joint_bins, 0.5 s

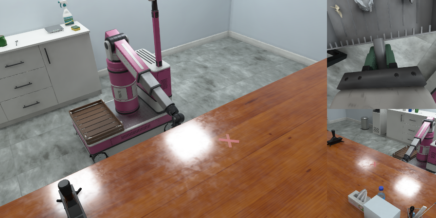R joints -96 65 130 156 -33 -55 -100, -60 791 406, 42 26 -87, 54 -84 1, 22. Camera 693 2001 1703, -41 -71 -57, -84 53 -6

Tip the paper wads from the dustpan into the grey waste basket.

139 136 131 131 178 115 87 0
